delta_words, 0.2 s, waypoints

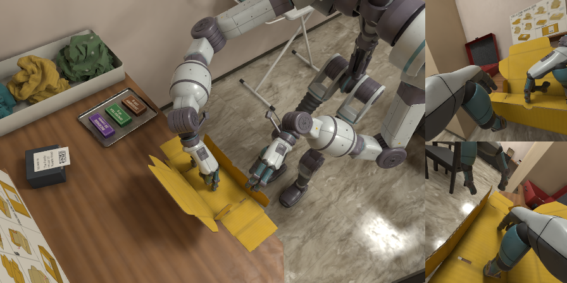R 74 1093 606, -1 100 0, 61 0 -79, 68, tips 22 -3 153, 22 117 155, 8 54 93. L 240 1032 576, -48 82 -31, 21 45 87, 79, tips 21 -9 153, 30 -108 154, 6 -108 154. Base. Camera 1895, 8 82 57, 100 -10 0

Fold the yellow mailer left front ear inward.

R left 1 down 12 away 3 tipaway 2 tipleft 1 close 15t500501500i501492501m500500500 L right 51 down 3 away 6 tipaway 1 ccw 5 tipright 1 open 1t501500500i500500500m500500500 B500500500
